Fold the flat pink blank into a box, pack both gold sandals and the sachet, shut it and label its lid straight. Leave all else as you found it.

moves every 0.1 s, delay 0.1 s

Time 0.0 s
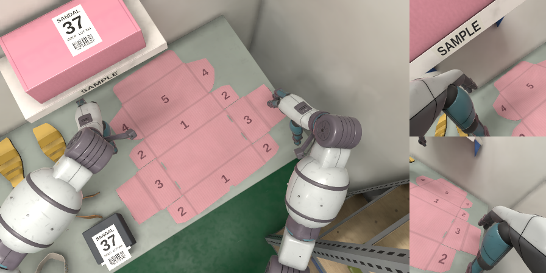C576 R563771329500600499451501587119t521486652i530630654m506630655e557772214 L426759320500600500548500413119t521513652i530370654m506370654e373712200

hold
B499502500
B498508500
B497517500
B495524500
B494530501
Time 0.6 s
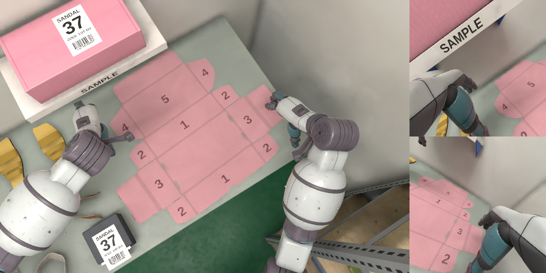C576 R560771327500600499451501587119t521486652i530630654m506630655e555772212 L424759317500600500548500413119t521513652i530370654m506370654e371712198

B493532501
B493532500
B493529500
B495525500
B496518500
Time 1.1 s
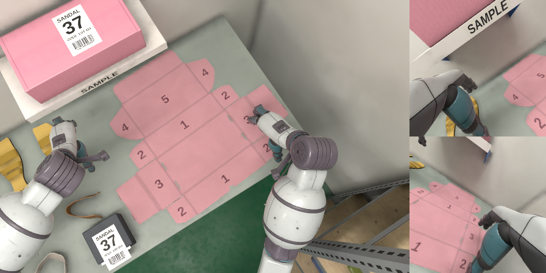C576 R547770315500600500451501587119t521486652i530630654m506630655e542772201 L410759305500600500549500413119t521513652i530370654m506370654e358712187

B498510500
hold
hold
hold
hold
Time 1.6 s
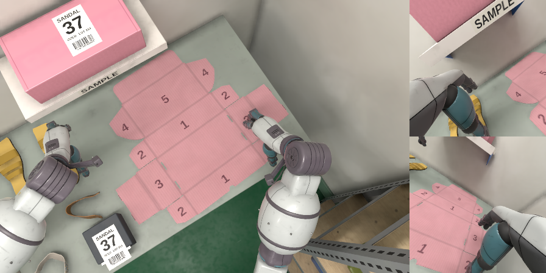C576 R544771313500600500451501587119t521486652i530630654m506630655e538772198 L407759303500600500549500413119t521513652i530370654m506370654e354712184

hold
hold
hold
hold
hold
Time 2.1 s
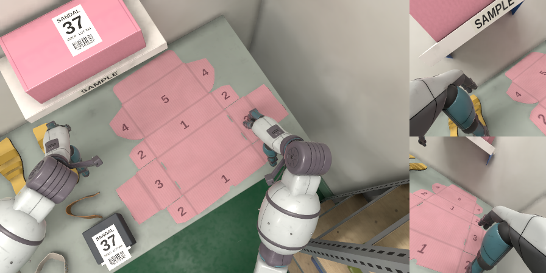C576 R544770313500600500451501587119t521486652i530630654m506630655e538772198 L407759303500600500549500413119t521513652i530370654m506370654e354712184

hold
hold
Li499500500m500508500
Li496500500m500532494
Li493500499m501561471
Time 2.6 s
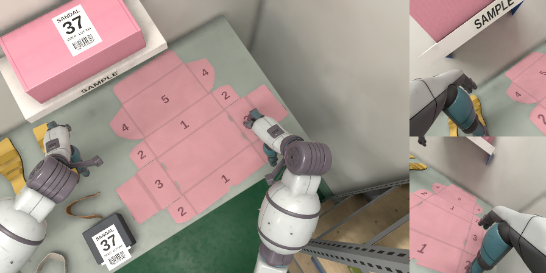C576 R544771313500600500451501587119t521486652i530630654m506630655e538772198 L407759303500600500549500413119t521514652i529370654m506376654e354712184

Li493500499m502562446
Lm502537453
Lm501512474
Lm501503491
Lm501501493
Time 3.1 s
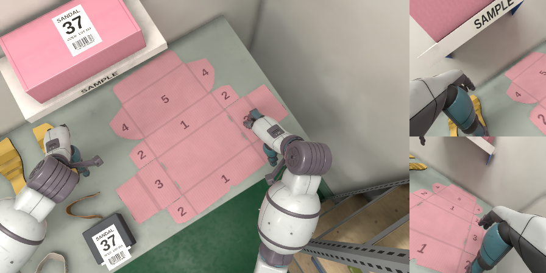C576 R544771313500600500451501587119t521486652i530630654m506630655e538772198 L407759303500600500549500413086t521514652i522371653m508445599e354712184

hold
hold
Ri499500500m500497500
Ri497500500m500476497
Ri494500500m501442479
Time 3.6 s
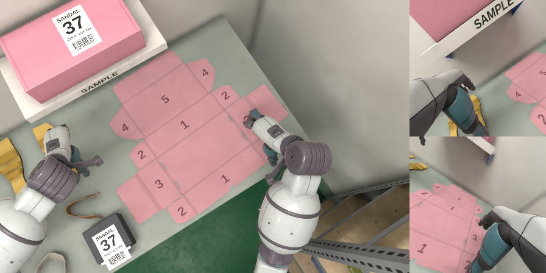C576 R544771313500600500451501587119t521486652i529630654m506628654e538772198 L407759303500600500549500413085t521514652i522371653m509445593e354712184

Ri493500499m502433450
Rm502455446
Rm502484463
Rm501497486
Rm500499495
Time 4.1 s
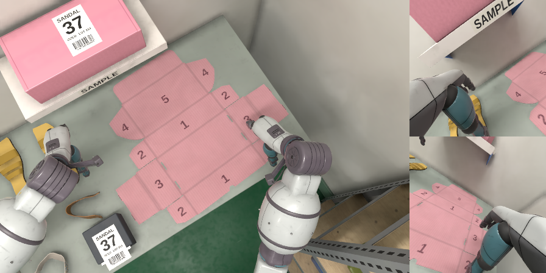C576 R544771313500600500451501587084t521486652i522626654m508555596e538772198 L407759303500600500549500413085t521514652i522371653m509445593e354712184

hold
Rm500500499
R499501501500502500500t500502501i499497501 L502502500500502500500t500497501i500509502
R496505503500507501500t500506501i500493500 L507508500501505500500t500494501i500513502
R492508505501511501500t500509501i500491500 L511514501502509500500t500491501i500514501
R491510506501513501500t500511501i500491499 L512516501502510500500t500490500i500512500
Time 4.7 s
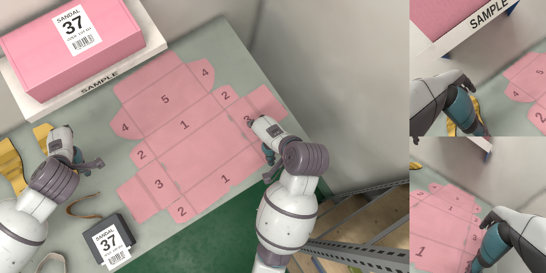C576 R543772314499600500457500590077t521489652i522619655m508554593e537772197 L409761303500600501544501410075t522509653i522382655m509445593e354712184

R491509507501514502500t500511501i500491500 L512515501502510500500t500490500i500510500
R492509506501514502500i500490500 L512515501502510500500t500490500i500510497
R492509506501513501500t500504498i500491497 L513516501502511500500t500490500i501510491
R491509506501513501500t500506499i500495499 L513515501502511499500t500490499i502510486
R491509506501513501500t500508500i500496496 L512515501502510499500t500490495i502509485
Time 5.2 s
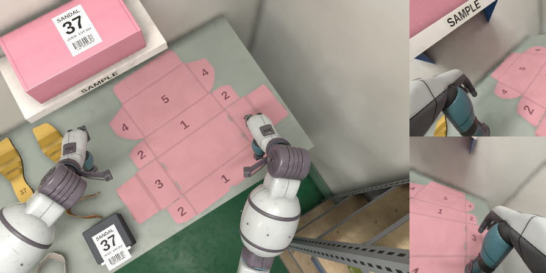C576 R538777317496600501480498598055t522503653i522603653m508554593e527775195 L416769304500600504526504404050t522493653i522401648m509445593e355717182

R491510506501513501500t500508499i500498497e491504493 L512516501502510499500t501489488i501504492e499504497
R492509506501513501500t500505500e499504492 L512516500502510500500t502489482i501504495
R492509506501513501500t500504497e497503493 L512514501502510500500t501493488
R492510506501514502500t500504499i500498500e498503494 L513515501502510499500t501496492
R491509506501514502500t500499501i499500500e503502494 L513515501502511499500t500500501
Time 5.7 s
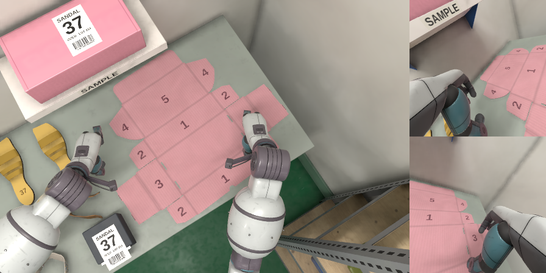C576 R534782320494600504504497600044t522513652i522601650m508554593e522777192 L422777305501600507508507401029t524477636i525409635m509445593e355719181

R492510506501513501500t500500498e506502494 L512517500502511500500t500498502i501504499m500500498
R491509506501513501500t500502501i500497500m500500499e501501496 L512514501502510500500t500500498i500499500m499500500
R491510506501513501500t500507500i501493499m500500496e495501498 L512514501502510500500t500499499i500501500
R491510506501513502500t500509501i501491499e497501499 L512516501502510499500t500499497i499498500m500500501
R491509506501513502500m500500496e502500499 L512516501502510499500
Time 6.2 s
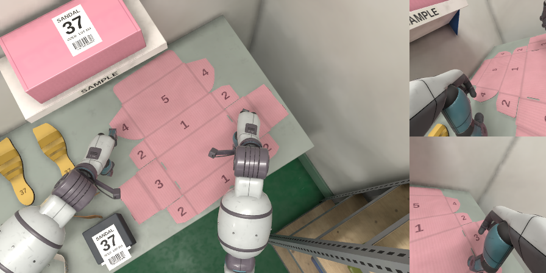C576 R529787324493600506529496596037t522518652i522596649m508555590e522778190 L429785306502599511489511401027t524475635i525411635m508445593e357721181

R492509506501513501500i500498500m500500496e505499500 L512515501502510500500
R491509506501513501500t500501500m500500496e501499502 L512514501502510500500
R491510506500513502500i500501500m500500496e495500503 L513516500502511500500
R490510506500513502500m500500496e496499504 L512516501502511499500
R491508507501513501500i500499500m500500496e496498505 L511514502502510500500
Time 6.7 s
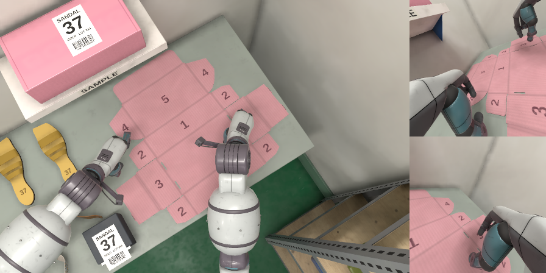C576 R524792327491599509551497586030t522523652i522592649m508555584e522778190 L436794306504599513470514406027t524474633i525409635m509445593e360723181

R493508505501511501500i500499500m500500496e493499504 L510513501501508500500
R496505502500506501500t500501500m500501497 L507508500501505499500
R498501501500502500500
L499498500
hold
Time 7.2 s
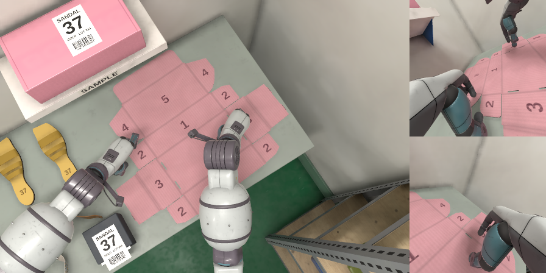C576 R522794329492599511562497578030t522523652i523592649m508556579e519778192 L439797307506599515461516409027t524474633i525409635m509445593e362723183

hold
R505512502 L502513501
R509524503 L503525503499500501500
R508528502 L503528502
R504521502 L501517502
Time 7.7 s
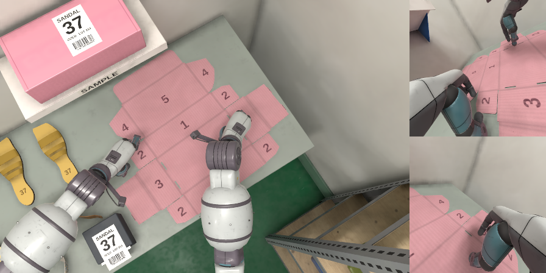C576 R524799329492599511562497579030t522524652i523592649m508556579e520778191 L439803307506599514461515409027t524474633i525409635m509445593e365725183

R500516501 L500513500
R499516499 L500514499
R500516499 L500513500
R501519500 L500512501
R501520500500500500500 L500510501
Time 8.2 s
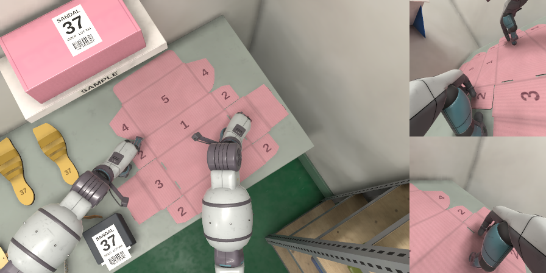C576 R524806330491599511562497579029t522524652i523592649m508556579e520778190 L440810307506599514461515409026t523474632i525409635m509445593e368729183

Lt501501501
Lt502502502
L500508503t502503503
Rt499498501 L501507504t502503504
L505505507t503504504e503501502
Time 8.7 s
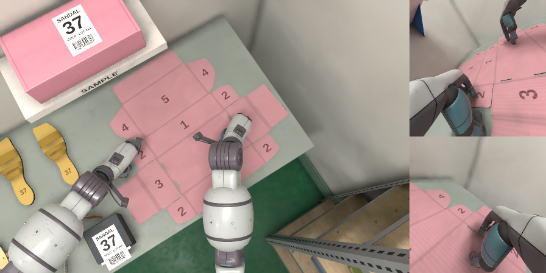C576 R524807329490599510562499579028t523526651i523592649m508556579e520778190 L440811307506599513461514409024t523472631i525409635m509445593e369729183

L509504511t503504504e508500505
L511504512t504504504e510501505
L510504511
L506505508
L505505507t504501502
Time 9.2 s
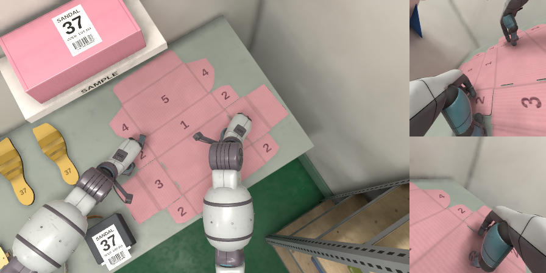C576 R524807329490599509562499579028t523526651i523592649m508556579e520778191 L442810309505599513461514409029t523476634i525409635m509445593e372727186

L505504506
L505501506501499500500
L505498506500499501500t505498500
L506496506
L507493506500499502500t505496498
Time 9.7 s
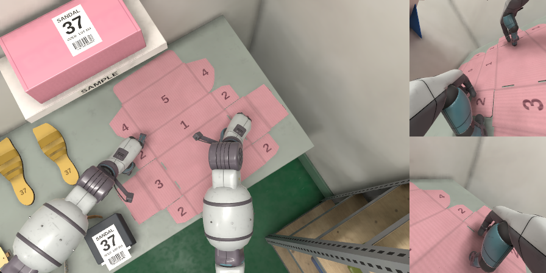C576 R524807329490599509562499579028t522525651i523592649m508556579e520778191 L443809310504599512461513409031t523478636i525409635m509445593e373727187

L508491506499499502500t504495498
L509490506498500502500t504495497
L509491506498500503500t504494497
L506493506498499503500t499499499
L505493506498499503500t497501500
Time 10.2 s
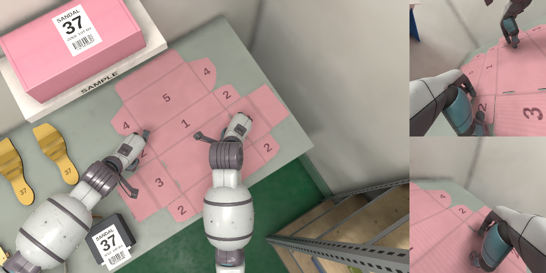C576 R525807330490599510562499579027t522526651i523592649m508556579e520778191 L446804311500599510460509409025t528473633i525409635m509445593e375724190

L507493507497500503500
L508493508t498501500
L509494508498500502500
L509494509499500501500
L513492511502500498500e508494506
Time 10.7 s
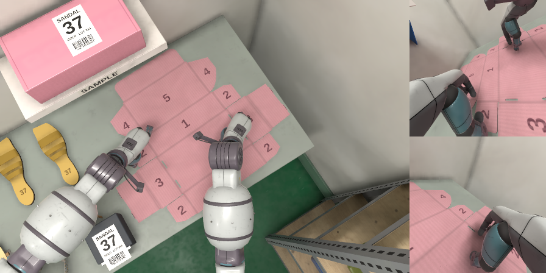C576 R524807330490599510562498579027t521526651i523592649m508556579e520778191 L448800313496600507460505408026t525474633i525409635m509445593e379720193

L515493514504500495500e506499503
L520496517506500491500e510507500
L524502518508500488500e514514498
L524509519511500485500
L521517518513500483500
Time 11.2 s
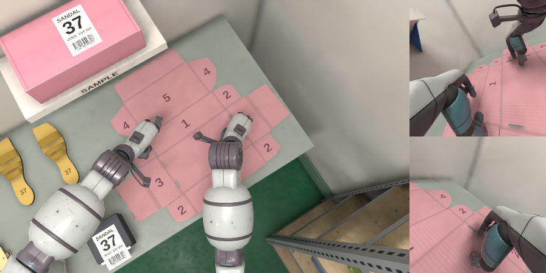C576 R524807330490599510562498579027t521527651i523592649m508556579e520778191 L458796320508599515462517409026t525474633i525409635m509445593e384721195

L516524512512500484500
L511523509510500486500
L509522506508500489500e510495506
L504518506506499493500e508483513
L500510506e505486510
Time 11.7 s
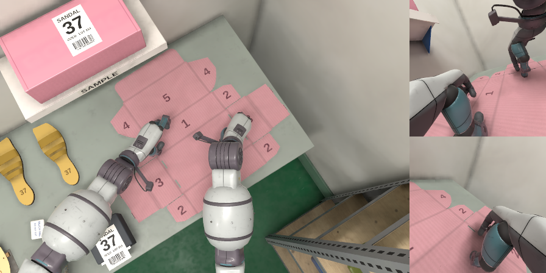C576 R524807330490599510562498579027t521527651i523592649m508556579e520778191 L467805327533588534470544416026t525474633i525409635m509445593e392728193

L498508503501500499500e502495504
Lt498500500
hold
R500517501 L499506502500500501500
L494496499497501504500t497501500
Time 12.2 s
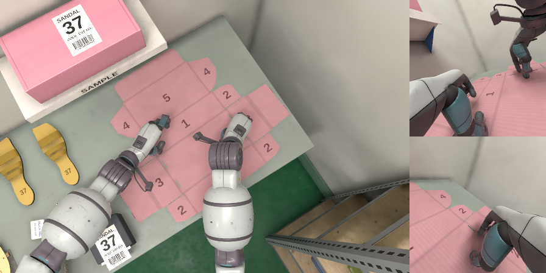C576 R524807330490599510562498579026t522527651i523592649m508556579e520778190 L467805327534587535471546416026t526474633i525409635m509445593e393723196

L485485495495501508500
L473478487493501511500
R499517499 L464484478491501512500t501500500
L460492474491501512500e455484490
L462502474491500512500e462484492
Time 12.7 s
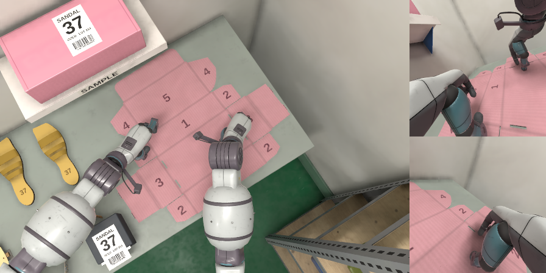C576 R524807330490599510562498579027t521527651i523592649m508556579e520778191 L454797319519595525463530412027t524474633i525409635m509445593e379725191

L468516477492500510500e475491493
L475527483493500508500
L485529491495501505500
L494524497
L499520500
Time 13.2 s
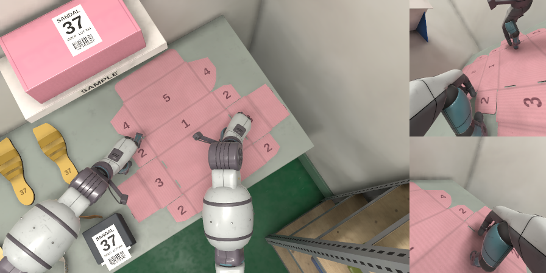C576 R524807330490599510562498579026t521527651i523592649m508556579e520778190 L440806309506599515460516410026t524474633i525409635m509445593e367722187

L501518501
L501513502
hold
hold
L506504506
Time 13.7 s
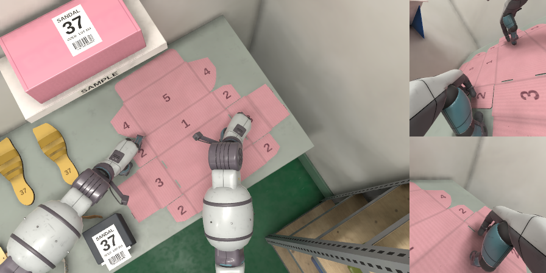C576 R524807330490599510562498579026t521527651i523592649m508556579e520778190 L440811309506599514460515410026t524474632i525409635m509445593e369724186

L510502509t500501502
L512502510t500501502
L509502509
L507503506
hold
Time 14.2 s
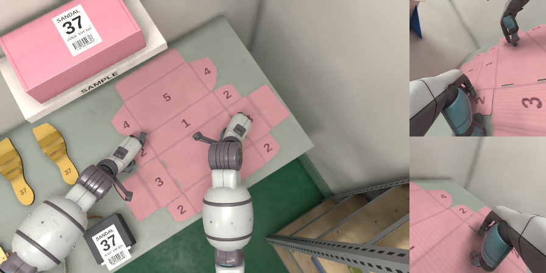C576 R524807330490599510562498579025t521528651i523592649m508556579e520778190 L443810311506599514460515410028t522476634i525409635m509445593e373724189

L505504504t503499500
L505504504500499500500t504499499
Lt504498499
hold
Lt505497499
L504502504
L504500505500500500500t506497498
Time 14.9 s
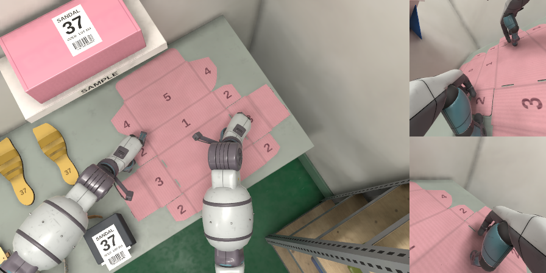C576 R524807330490599510562498579025t521528651i523592649m508556579e520778190 L443810312505599514460515410028t522476634i525409635m509445593e374724189

L505497505t506496498e502494505
L505495505499500501500e502492505
L505495504
L506496504498500502500t503496498
L507495504
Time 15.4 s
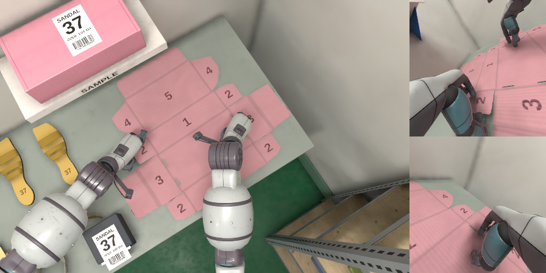C576 R524807330490599510562498579024t521530650i523592649m508556579e520778190 L443808312504599513459513410027t525475633i525409635m509445593e374721190

L507494505499499502500
L506498504499499501500
hold
hold
hold
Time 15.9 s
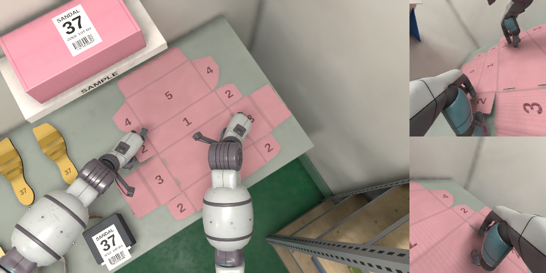C576 R524807330491599511562497579023t521531650i523592649m508556579e520778190 L444805313502599511458511410026t525474633i525409635m509445593e374719192

L506499505499500501500t502498500
L508496508498501502500
L509493510498501502500
L510494510498500503500e513497507
L508494508498500503500t499501500e512500505
L509493507498500503500t498502501e512501505
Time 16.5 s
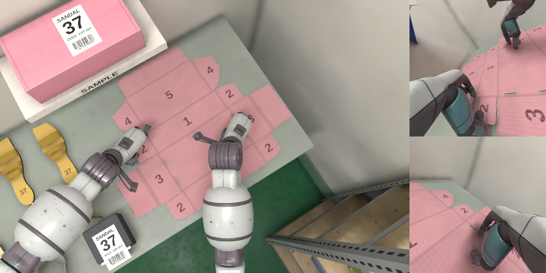C576 R525807330491599511562497579023t521531650i523592649m508556579e520778190 L446802315500600510457508410025t527472633i525409635m509445593e378717195

L508492508
L509494508
L506497507
Lt499500500
hold
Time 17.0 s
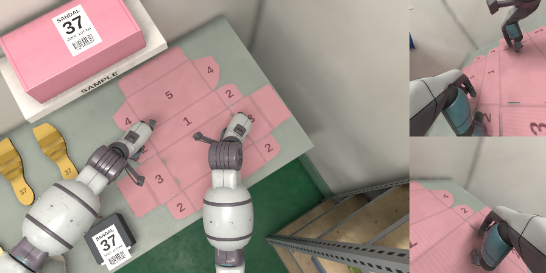C576 R525807330490599511562498579023t521531650i523592649m508556579e520778190 L450798318496600508457505410026t525474633i525409635m509445593e383716197

hold
hold
hold
L501504502
L501506503
hold
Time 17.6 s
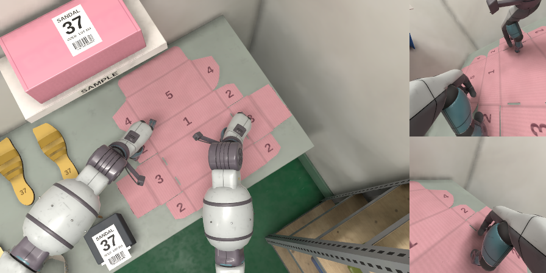C576 R525807330490599511562498579023t521531650i523592649m508556579e520778190 L450798318496600508457505410026t524474633i525409635m509445593e384716197

hold
hold
hold
L490508496502500497500
L479513490504501493500
L474519488504501492500
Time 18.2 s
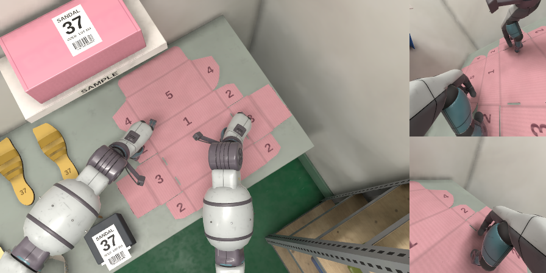C576 R525807330490599511562498579023t521530650i523592649m508556579e520778190 L450799318498600509457507410026t524474633i525409635m509445593e382717196

L480518491503500494500
L490519496502500497500
L497521500
L501520501
L502515502
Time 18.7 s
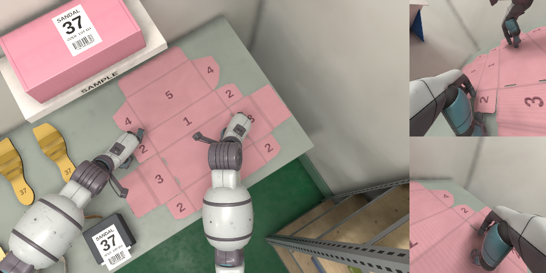C576 R524807330491599511562497579022t521531650i523592649m508556579e520778190 L441808314506599514457516411026t524474633i525409635m509445593e374725188

L503509504e507499504
L506507506
L508506507
L508506506t501501501
L506506505
